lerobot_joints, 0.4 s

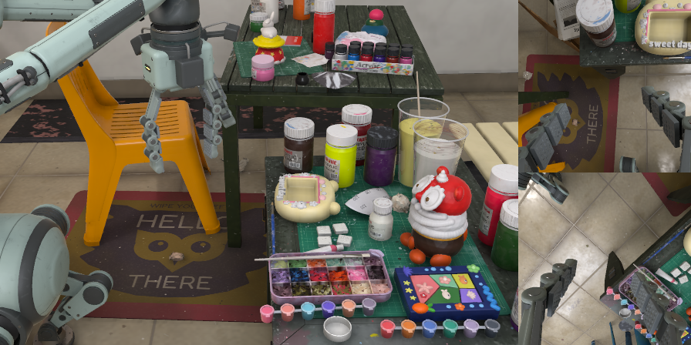R joints 98 37 -83 94 -82 102 -62, 555 -134 231, -1 0 -100, 86 52 -1, 73. L joints 73 42 -64 108 59 -103 67, 596 193 156, 35 14 -93, 20 -98 -7, 93. Torso joints 22. Camera 658 -895 631, 0 87 -50, 100 -1 -1
{"right_j1.pos": 98.3, "right_j2.pos": 36.5, "right_j3.pos": -82.9, "right_j4.pos": 94.0, "right_j5.pos": -81.8, "right_j6.pos": 102.0, "right_j7.pos": -62.3, "right_grip.pos": 63, "left_j1.pos": 72.6, "left_j2.pos": 42.4, "left_j3.pos": -64.5, "left_j4.pos": 108.5, "left_j5.pos": 59.0, "left_j6.pos": -103.0, "left_j7.pos": 66.6, "left_grip.pos": 80, "t1.pos": 22.1}

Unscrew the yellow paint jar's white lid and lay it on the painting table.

{"right_j1.pos": 99.5, "right_j2.pos": 25.9, "right_j3.pos": -85.2, "right_j4.pos": 72.2, "right_j5.pos": -84.4, "right_j6.pos": 100.9, "right_j7.pos": -24.0, "right_grip.pos": 63, "left_j1.pos": 72.6, "left_j2.pos": 30.5, "left_j3.pos": -72.7, "left_j4.pos": 102.4, "left_j5.pos": 34.0, "left_j6.pos": -100.6, "left_j7.pos": 80.0, "left_grip.pos": 66, "t1.pos": 21.9}
